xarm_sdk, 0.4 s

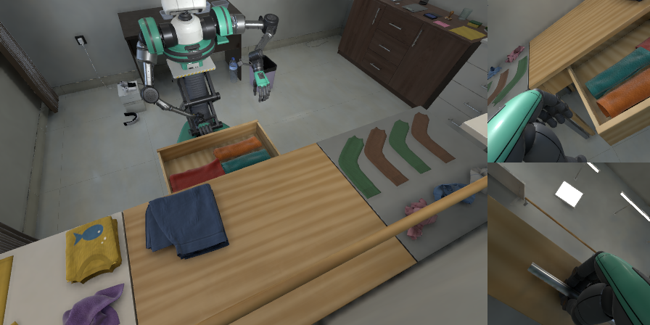R 486 -55 710, 90 1 -43, 43 0 91, 0, tips 14 43 122, 21 49 122, 5 49 121, -12 54 120, -27 53 108. L 462 257 907, 7 -10 -99, -100 0 -7, 56, tips 15 -11 124, 21 -82 126, 4 -82 125, -12 -82 122, -28 -85 109. Base. Camera 1441 -284 1738, -55 26 -80, 41 91 1
right.set_servo_cartesian([486.4, -55.2, 710.3, 115.2, -0.4, 90.8])
right.set_gripper_position(0)
right.move_thumb(14.0, 43.0, 121.8)
right.move_index(20.8, 49.4, 122.4)
right.move_middle(4.8, 49.0, 121.4)
right.move_ring(-12.0, 54.1, 119.9)
right.move_little(-27.1, 53.1, 108.4)
left.set_servo_cartesian([461.6, 257.3, 907.5, -176.0, -5.5, -90.3])
left.set_gripper_position(499)
left.move_thumb(14.7, -10.9, 124.1)
left.move_index(20.7, -82.4, 125.6)
left.move_middle(3.6, -82.1, 124.8)
left.move_ring(-12.3, -82.4, 121.8)
left.move_little(-27.8, -84.5, 109.1)
base.move(0.0, 0.0, 0.0)

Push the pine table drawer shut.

right.set_servo_cartesian([496.3, -55.2, 715.0, 115.3, -0.5, 90.6])
right.move_thumb(19.3, 70.5, 107.3)
right.move_index(19.9, 39.1, 117.6)
right.move_middle(4.9, 47.9, 120.8)
right.move_ring(-12.0, 53.3, 119.9)
right.move_little(-27.5, 52.5, 108.4)
left.set_servo_cartesian([462.7, 257.4, 906.5, -176.1, -5.6, -90.3])
left.set_gripper_position(501)
left.move_thumb(14.9, -10.1, 124.0)
left.move_index(20.9, -82.3, 125.1)
left.move_middle(4.0, -82.9, 125.3)
left.move_ring(-12.6, -83.1, 122.3)
left.move_little(-27.8, -84.7, 109.1)
base.move(16.6, -0.1, 0.0)
